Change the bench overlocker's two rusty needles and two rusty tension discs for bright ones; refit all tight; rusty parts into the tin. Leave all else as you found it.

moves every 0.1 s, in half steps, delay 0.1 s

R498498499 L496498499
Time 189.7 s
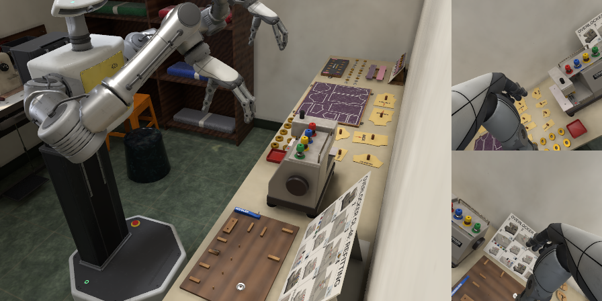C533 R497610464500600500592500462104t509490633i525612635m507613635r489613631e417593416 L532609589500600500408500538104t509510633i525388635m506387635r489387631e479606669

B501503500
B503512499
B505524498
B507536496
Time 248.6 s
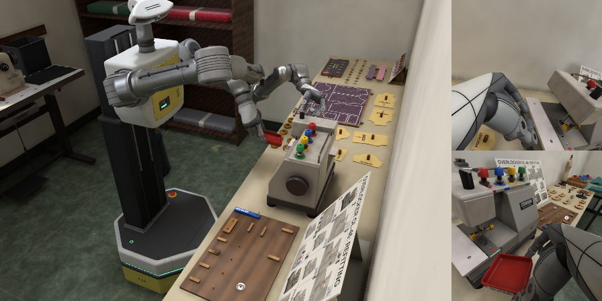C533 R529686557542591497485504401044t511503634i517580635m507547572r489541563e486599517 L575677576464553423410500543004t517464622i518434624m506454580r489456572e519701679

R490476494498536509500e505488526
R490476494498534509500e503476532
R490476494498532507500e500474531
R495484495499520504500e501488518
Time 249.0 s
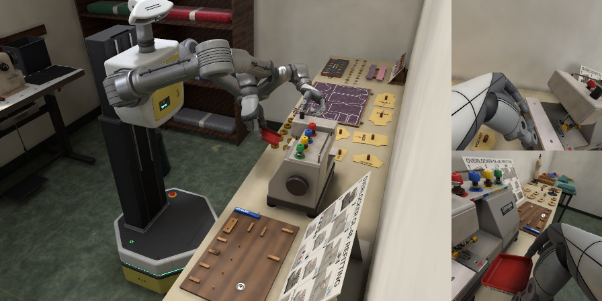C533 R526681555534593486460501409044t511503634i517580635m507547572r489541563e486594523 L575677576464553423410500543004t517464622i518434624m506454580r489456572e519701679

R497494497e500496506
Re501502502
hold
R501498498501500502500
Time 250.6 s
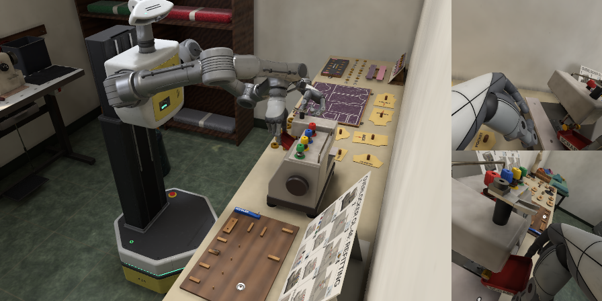C533 R545683547520598493458502409044t511503634i517580635m507547572r489541563e488602521 L575677576464553423410500543004t517464622i518434624m506454580r489456572e519702679

R492514500488500470500
R492514500488500472500
R492516502488500472500
R494516502486500473500
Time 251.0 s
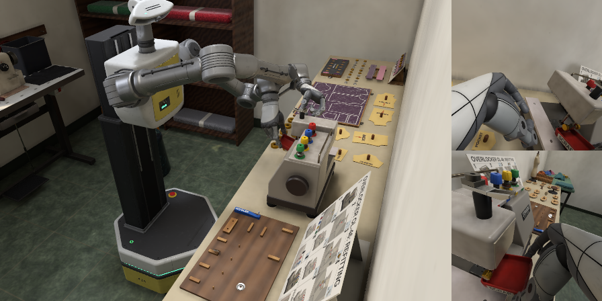C533 R544687547540590484458502409044t511503634i517580635m507547572r489541563e488600523 L574677576464553423410500543004t517464622i518434624m506454580r489456572e519702679

R494516502486500473500
R494516502486500473500
R492516500487500475500
R492516502489500476500
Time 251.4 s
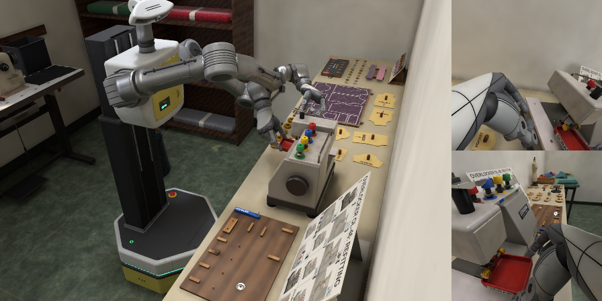C533 R544690547557578475459501409044t511503634i517580635m507547572r489541563e490601528 L574677576464553423410500543004t517464622i518434624m506454580r489456572e519702679

R496510501493500483500
hold
hold
hold
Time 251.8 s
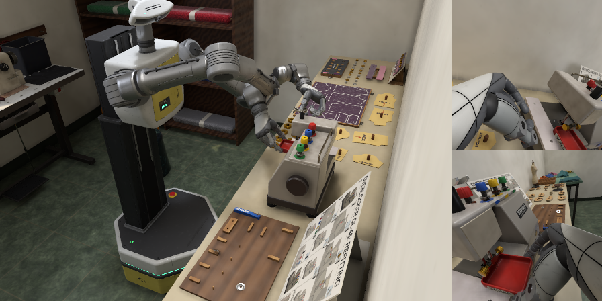C533 R544692547563573473459502409045t511503634i517580636m507547572r489541563e491602530 L574677576464553423410500543004t517464622i518434624m506454580r489456572e519702679

Rt502510501i501492499
Rt500501500i500499500
Rt500499500i500501500
hold
Rt500499500i500501500
Rt500499500
Rt499495500i500505500
Rt499492500i500512500m500500504r500501504
Rt499492500i500517500m500500506r500501505
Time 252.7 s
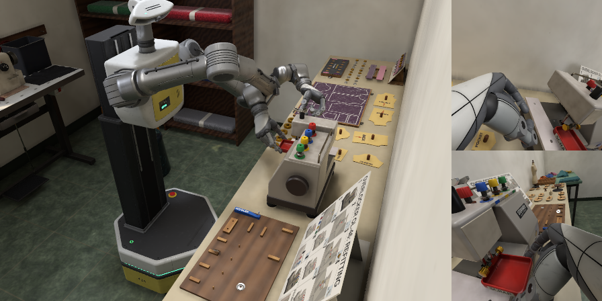C533 R544692547563573473459502409055t510496634i517587636m507547573r489541564e491602530 L574677576464553423410500543004t517464622i518434624m506454580r489456572e519702679

Rt499496500i499515500m500500506r500502506
Rt500500499m500500504r500502504
Rt500502500r500502503
Rt500502500r500501502
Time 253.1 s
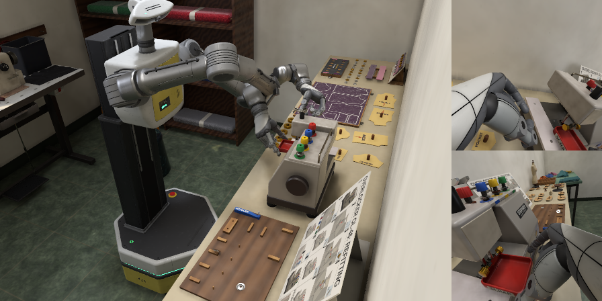C533 R544692547563573473459502409065t509494634i516602636m507547579r489543570e491602530 L574677576464553423410500543004t517464622i518434624m506454580r489456572e519702679

Rt500502500m500500501
Rt500503500
Rt500503500
Rt500503500
Rt500503500
hold
Rt500502500
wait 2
R479486506
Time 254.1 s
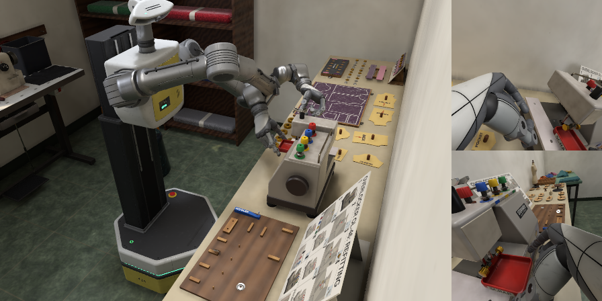C533 R544692547563573473459502409058t510500634i516602636m507547580r489544571e491602530 L574677576464553423410500543004t517464622i518434624m506454580r489456572e519702679

R460474513
R448470506501502502500
R441474489
R438484461499502504500
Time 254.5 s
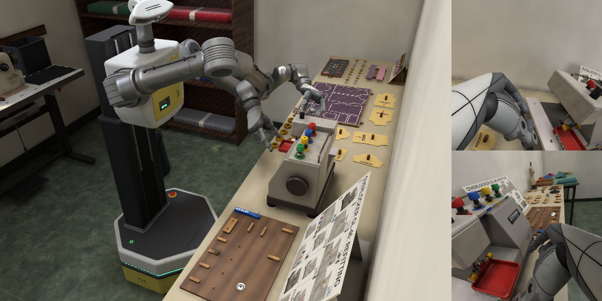C533 R534686548562573473458502409058t510500634i516602636m507547580r489544571e488597528 L574677576464553423410500543004t517464622i518434624m506454580r489456572e519702679

R434490439500502506500e474474449
R436494434502502506500
R445496442502502506500
R466498466
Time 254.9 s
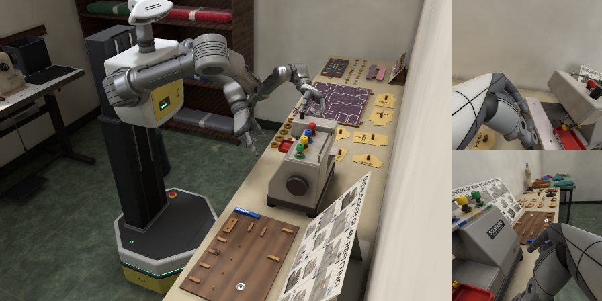C533 R522685535559576473458501409058t510500634i516602636m507547580r489544571e482591517 L574677576464553423410500543004t517464622i518434624m506454580r489456572e519701679

R486498487499502502500
hold
hold
L482510480500490500500
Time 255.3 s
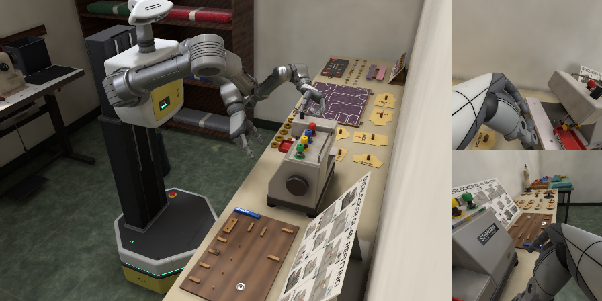C533 R520685534558576472457500410058t510500634i516602636m507547580r489544571e482591516 L575677576464553423410500543004t517464622i518434624m506454580r489456572e519701679

L465520462500478500500
L453526451498470501500
L452526447498468499500
L450530447498468499500
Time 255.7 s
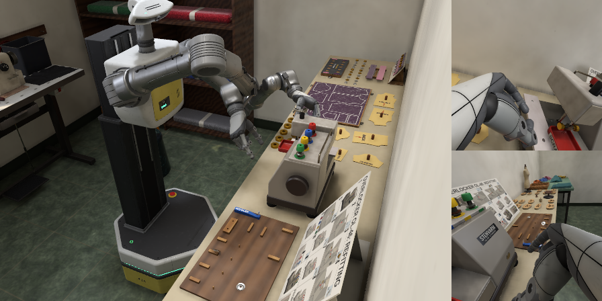C533 R520685534558576472457500410058t510500634i516602636m507547580r489544571e482591516 L567682567479552417403500524004t517464622i518434624m506454580r489456572e509712669

L450530447498466501500
L455526448498468501500
L461522455500474500500e451530441
L474514472500484500500e478512473
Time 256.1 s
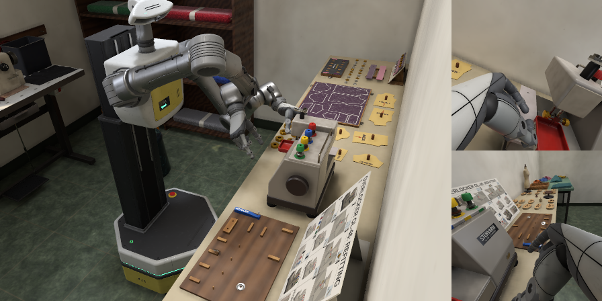C533 R520685534558576472457500410058t510500634i516602636m507547580r489544571e482591516 L559688556499551414400500502004t517464622i518434624m506454580r489456572e496722654

Le494504491
hold
hold
R498498501 L498500484e518490504
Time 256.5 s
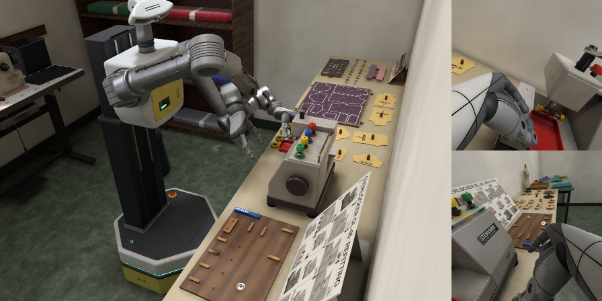C533 R520685534558576472457500410058t510500634i516602636m507547580r489544571e482591516 L558689555501551414400500499004t517464622i518434624m506454580r489456572e495722653

L498502469e528484503
L499502467e521486492
L500500469
L497498474
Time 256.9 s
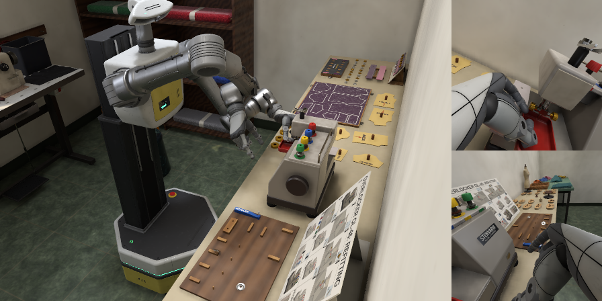C533 R520685534558576472457500410058t510500634i516602636m507547580r489544571e482591516 L558690548501551414400500499004t517464622i518434624m506454580r489456572e499720652

L497496480
L498494486e512492492
L499494490e519490501
L498496494e513492503
